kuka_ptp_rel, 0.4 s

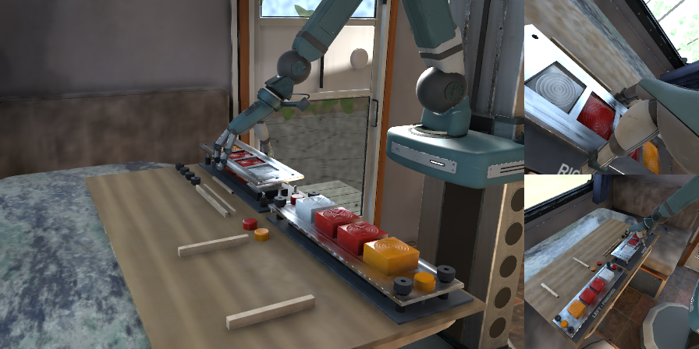R joints 14 15 129 0 -9, 524 -104 382, -2 -9 -100, 99 -12 -1, 96, tips 15 -15 122, 21 107 124, 4 105 125. Torso joints 488. Base. Camera 941 862 681, -41 -86 -30, -90 43 0

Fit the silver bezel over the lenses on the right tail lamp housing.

PTP_REL {A1 -0.02, A2 -0.27, A3 -0.90, A4 3.72, A5 -0.51}
GRIP(90.9)
